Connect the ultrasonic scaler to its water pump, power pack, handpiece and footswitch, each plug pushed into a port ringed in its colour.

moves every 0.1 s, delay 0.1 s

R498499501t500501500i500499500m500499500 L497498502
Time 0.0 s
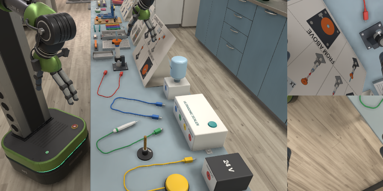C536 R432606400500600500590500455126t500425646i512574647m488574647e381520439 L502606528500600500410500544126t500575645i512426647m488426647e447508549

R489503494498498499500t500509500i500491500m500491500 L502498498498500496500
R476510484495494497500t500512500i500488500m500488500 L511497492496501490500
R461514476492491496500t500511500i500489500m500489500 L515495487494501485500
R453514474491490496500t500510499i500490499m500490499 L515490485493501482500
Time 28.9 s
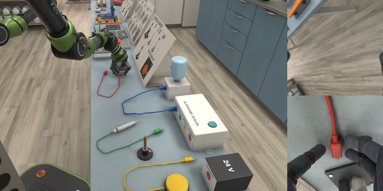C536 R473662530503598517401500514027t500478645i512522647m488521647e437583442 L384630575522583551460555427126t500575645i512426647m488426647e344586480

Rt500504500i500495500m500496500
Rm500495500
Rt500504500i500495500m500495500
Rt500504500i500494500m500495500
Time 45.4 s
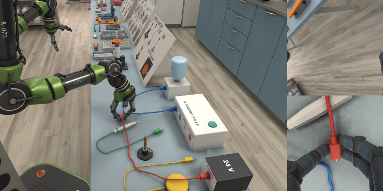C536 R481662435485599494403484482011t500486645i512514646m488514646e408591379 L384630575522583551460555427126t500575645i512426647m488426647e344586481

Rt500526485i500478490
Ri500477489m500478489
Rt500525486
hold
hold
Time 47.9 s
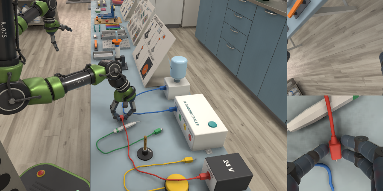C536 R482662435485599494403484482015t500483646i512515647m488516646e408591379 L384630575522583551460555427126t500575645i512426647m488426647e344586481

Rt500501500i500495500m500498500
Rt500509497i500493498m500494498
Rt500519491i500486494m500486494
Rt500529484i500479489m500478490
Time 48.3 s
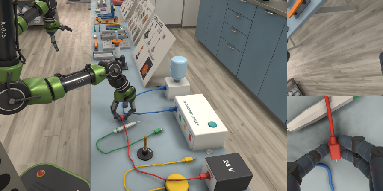C536 R482662435485599494403484482011t500485645i512513647m488514646e408591379 L384630575522583551460555427126t500575645i512426647m488426647e344586481

Rt500527484i500479489m500479490
Rt500527485i500477489m500478490
hold
Rt500526486
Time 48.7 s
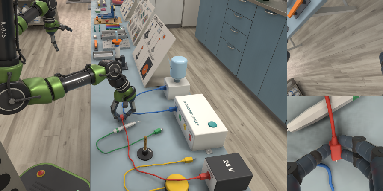C536 R482662435485599494403484482009t500487644i512513646m488514646e408591379 L384630575522583551460555427126t500575645i512426647m488426647e344586481

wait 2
R505485497500506499500
R511470495501512499500
R517460489502518498500
R520459484503521498500
R523462479502522498500
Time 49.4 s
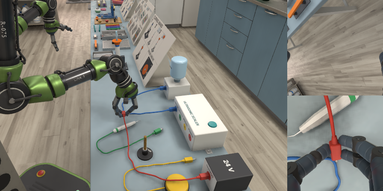C536 R485652433486599497401486496009t500487644i512513646m488514646e407592381 L384630575522583551460555427126t500575645i512426647m488426647e344586481

R525464476502523498500
R526466474502523498500
R526467473502523498500
R525468472501523498500
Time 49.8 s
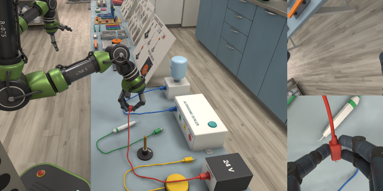C536 R494640425489599504403488523009t500487644i512513646m488514646e408593386 L384630575522583551460555427126t500575645i512426647m488426647e344586481

R525468472501523497500
R525469472501522497500
R525471472500522497500
R525474472500522497500
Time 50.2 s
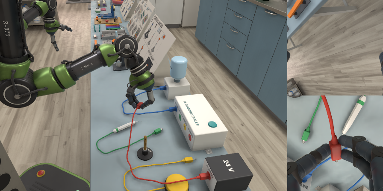C536 R503629415494599509413490548009t500487644i512513646m488514646e413594392 L384630575522583551460555427126t500575645i512426647m488426647e344586481

R526477472500523497500
R526481471500523498500
R526485470500523498500
R526488470500523497500
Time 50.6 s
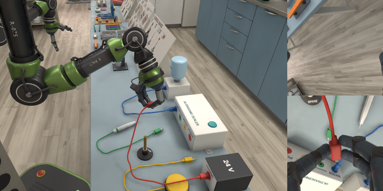C536 R512622406499599510429492570009t500487644i512513646m488514646e422595395 L384630575522583551460555427126t500575645i512426647m488426647e344586481

R526490470500523497500
R526490470499523497500
R525491470499523497500t500525487i500476488m500477489
R526495471499522497500
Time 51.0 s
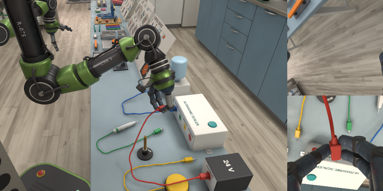C536 R522618395505599510450494587009t500487644i512513646m488514646e432595397 L384630575522583551460555427126t500575645i512426647m488426647e344586481

R526502472499522497500
R525518477499519497500
R523535483498515497500
R517549493498510497500
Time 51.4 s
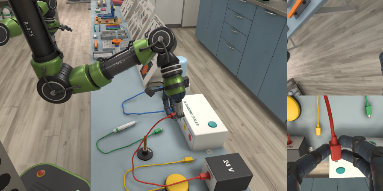C536 R532623386511599507475496597009t500487644i512513646m488514646e440594397 L384630575522583551460555427126t500575645i512426647m488426647e344586481

R511554501498505497500
R506554510499502497500
R503550515499501497500
R501543521499500497500
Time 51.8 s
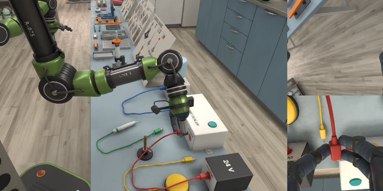C536 R535639387514599504480499598009t500487644i512513646m488514646e438594397 L384630575522583551460555427126t500575645i512426647m488426647e344586481

R501536523
R504528521499500498500
R508521515
R508512509
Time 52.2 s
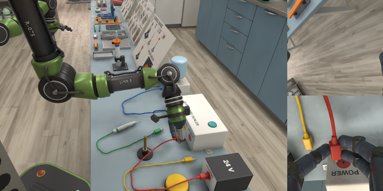C536 R537652394516599503480501598009t500487644i512513646m488514646e439594398 L384630575522583551460555427126t500575645i512426647m488426647e344586481

R504505503
hold
hold
hold
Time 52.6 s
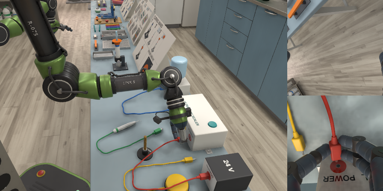C536 R538654396516599503480501598009t500487644i512513646m488514646e441594398 L384630575522583551460555427126t500575645i512426647m488426647e344586481

hold
hold
R502499501501500500500
R505498503
R507498503
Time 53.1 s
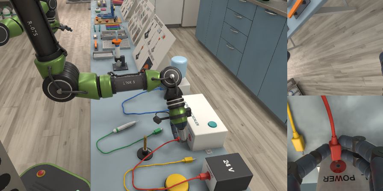C536 R539654396516599503480500598009t500487644i512513646m488514646e441594398 L384630575522583551460555427126t500575645i512426647m488426647e344586481

R508498503
R509498502
R510499502500500499500
R511498502501499498500
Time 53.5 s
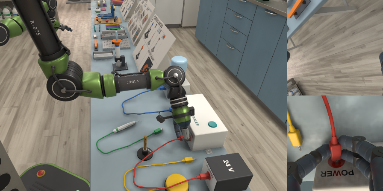C536 R542654397516599503480500598009t500487644i512513646m488514646e444594399 L384630575522583551460555427126t500575645i512426647m488426647e344586481

R514497503501499496500
R513497503
hold
hold
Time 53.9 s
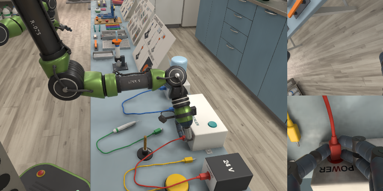C536 R544654397518598504479500598009t500487644i512513646m488513646e445593399 L383630575522583551460556427126t500575645i512426647m488426647e344586481

Rt500527485i500478489m500478490
hold
R506497501
R502498500500500500500
R498499499500501502500
R497499499
hold
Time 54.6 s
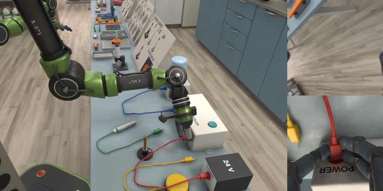C536 R543654397516599504480500598009t500487644i512513646m488514646e446593399 L384630575522583551460555427126t500575645i512426647m488426647e344586481

hold
hold
Rt500521490i500483493m500483493
R499499499t500507497i500494498m500494498
Rt500499500i500501500m500501500
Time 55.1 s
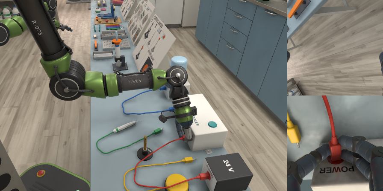C536 R543654397516599504480500598011t500486645i512514647m488514646e445593399 L384630575522583551460555427126t500575645i512426647m488426647e344586481

Rt500498500i500502500m500502500
Rt500497500i500503500m500503500
Rt500497500i500503500m500503500
Rt500497500
R498496500t500497500i500504500m500503500
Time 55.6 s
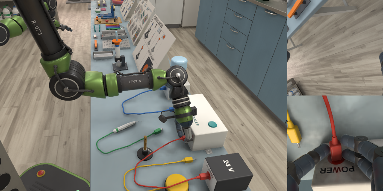C536 R543654397516599504480500598018t500483645i512517647m488518646e445593399 L384630575522583551460555427126t500575645i512426647m488426647e344586481

R491483501500498499500t500497501
R482470504500496499500t500497501m500502500
R469470513500490499500
R458480522500483500500
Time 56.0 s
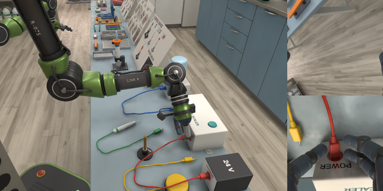C536 R540648398517598504477500597024t500479645i512520647m488520646e439594398 L384630575521583551460555427126t500575645i512426647m488426647e344586481

R451492529500479500500
R451500531500478500500
R456512529500481500500
R462522524501485500500
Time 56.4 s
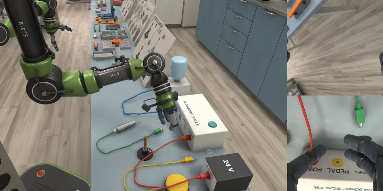C536 R524645408516598507455501589025t500479646i512521647m488520646e423595395 L384630575522583551460555427126t500575645i512426647m488426647e344586481

R475520515501491500500
R488511507501495500500
R497503501
hold
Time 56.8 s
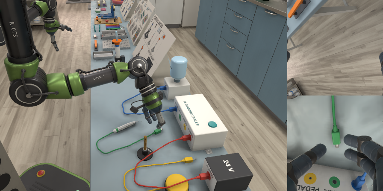C536 R516651413515598509445500584025t500479646i512521647m488520646e417594392 L384630575522583551460555427126t500575645i512426647m488426647e344586481

hold
R503510501
R506520503
R506526503
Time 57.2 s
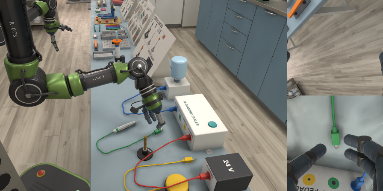C536 R517654414515598510445500584025t500479646i512521647m488520646e418595393 L384630575522583551460555427126t500575645i512426647m488426647e344586481

R504524502
R501519500
R499514499
R499508499
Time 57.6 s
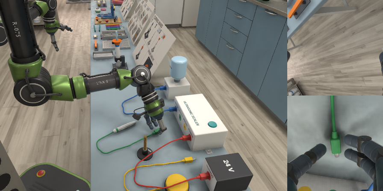C536 R518662414514598510445500584025t500479646i512521647m488520646e420595394 L384630575522583551460555427126t500575645i512426647m488426647e344586481

hold
hold
Rt500505500i500495500m500496500
Rm500495500
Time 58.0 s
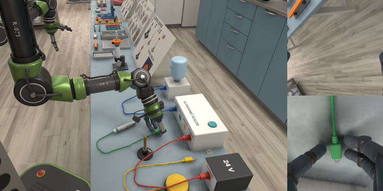C536 R518662414515598510445500584024t500479646i512520647m488520646e420595394 L384630575522583551460555427126t500575645i512426647m488426647e344586481

Rt500505500i500495500
Rt500505500i500494500m500495500
Rt500505500i500495500m500495500
Rt500501500i500494500m500495500
Rt500506497i500495498m500496498
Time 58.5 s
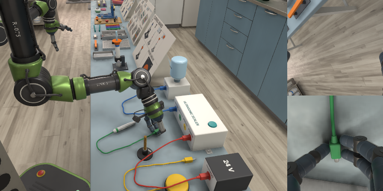C536 R518662414515598510445500584013t500485646i512515647m488515647e420595394 L384630575522583551460555427126t500575645i512426647m488426647e344586481

Rt500517491i500487494m500488494
Rt500527485i500480490m500481491
Rt500528484i500478489m500479490
hold
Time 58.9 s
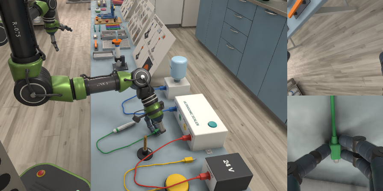C536 R518662414515598510445500584009t500487644i512514646m488514646e420595394 L384630575522583551460555427126t500575645i512426647m488426647e344586481

Rt500523488i500479490m500480491
Rt500517492i500484493m500485494
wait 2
R504486503500503501500
R509475507500507501500
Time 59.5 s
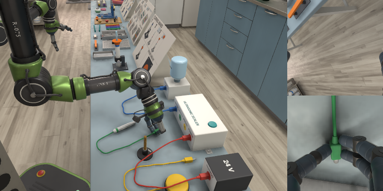C536 R518662414515598510445500584010t500487644i512514647m488514646e421595394 L384630575522583551460555427126t500575645i512426647m488426647e344586481

R515471513500512501500
R518478517499517501500
R520488519499520501500
R522495520500520501500
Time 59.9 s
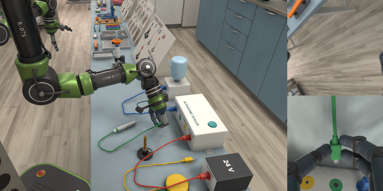C536 R523654419515599507459500591010t500487644i512514647m488514646e430595397 L384630575522583551460555427126t500575645i512426647m488426647e344586481

R523498516500516501500
R522498511500510500500
R515498506500505500500
hold
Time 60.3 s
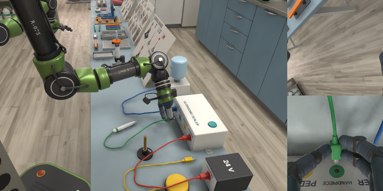C536 R532654424515599504476500597010t500487644i512514647m488514646e441594402 L384630575522583551460555427126t500575645i512426647m488426647e344586481

R501499500
hold
hold
hold
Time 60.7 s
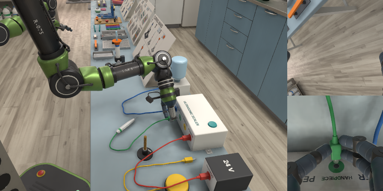C536 R532653425515599504476500597010t500487644i512514647m488514646e441594403 L384630575522583551460555427126t500575645i512426647m488426647e344586481

Rt500517493i500483492m500484493
R500499500
R503499500
R506499501500500501500
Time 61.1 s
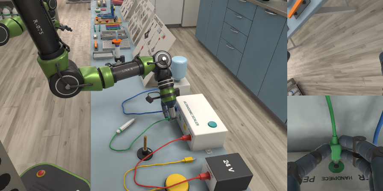C536 R532653425515599504476500597010t500487644i512514646m488514646e442594403 L384630575522583551460555427126t500575645i512426647m488426647e344586481

R509499501
R509499501
R510499502500500499500
R510499502
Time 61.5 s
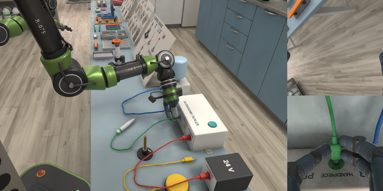C536 R535653425514599504476500597010t500487644i512514646m488514646e445593404 L384630575522583551460555427126t500575645i512426647m488426647e344586481

R512498503501499497500t500518492i500483492
R514497503501499497500t500521490i500480491m500482492
R512497503t500524488i500478489m500480490
Rt500525487i500477489m500479490
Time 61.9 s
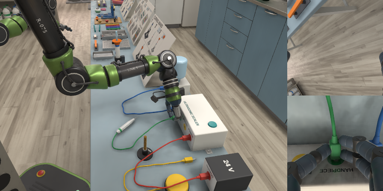C536 R538653426516599504475500597010t500487644i512514646m488513646e447593405 L383630575522583551460556427126t500575645i512426647m488426647e344586481

hold
hold
hold
hold
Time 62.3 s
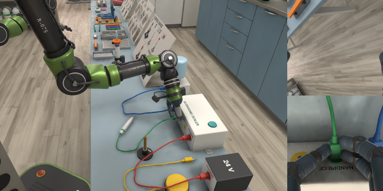C536 R538653426516599504475500597009t500487644i512514646m488513646e447593405 L383630575522583551460555427126t500575645i512426647m488426647e344586481

R502499500500500500500
R498499499500500501500
R497499499
R497499499500500501500
Rt500522489i500478490m500480491
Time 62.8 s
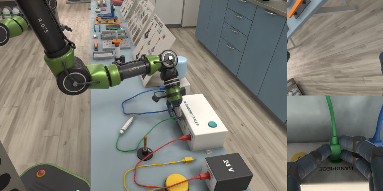C536 R538653426515599504476500597009t500487644i512514646m488513646e447593405 L384630575522583551460555427126t500575645i512426647m488426647e344586481

R498499499t500517493i500483492m500485493
hold
Rt500514494i500486494m500488495
R499499499t500505498i500495498m500496498
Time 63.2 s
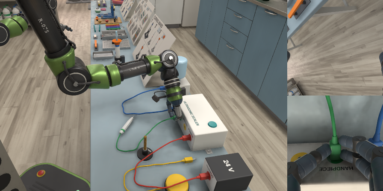C536 R538653426514599504476500597010t500486645i512514646m488514646e447593405 L384630575522583551460555427126t500575645i512426647m488426647e344586481

R500499499t500499500i500501500m500501500
Rt500498500i500502500m500502500
Rt500497500i500503500m500503500
Rt500497500i500503500m500503500
hold
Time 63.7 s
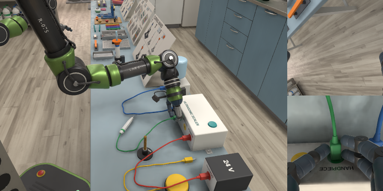C536 R538653426514599504476500597017t500483645i512517647m488517646e447593405 L384630575522583551460555427126t500575645i512426647m488426647e344586481

Rt500498500i500502500m500502500
R498497499t500497500i500503500m500503500
R490484498500500499500t500497500
R481471494t500497501
R473472485500501499500
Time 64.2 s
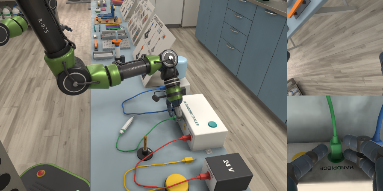C536 R536651425514599504476500597023t500480645i512520647m488520646e444593404 L384630575522583551460555427126t500575645i512426647m488426647e344586481

R472482473
R485493457500502500500
R503497445500503500500
R518499439500504499500
